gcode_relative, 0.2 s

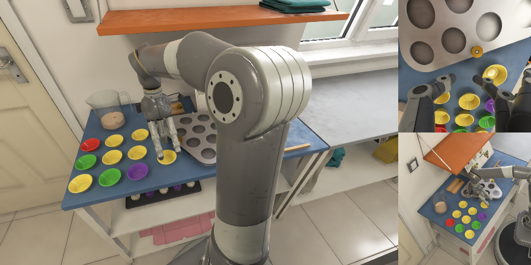R 529 -27 823, -2 0 -100, -99 16 2, 36, tips 0 -31 176, 30 124 157, 0 29 178, -30 124 157. Base. Head -31 42. Camera 12 114 1299, 63 -38 -67, -52 -86 0

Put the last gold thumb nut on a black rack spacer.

G91 G1 X24.7 Y17.1 Z-0.7 A0.3 B0.0 C12.5 S35.5
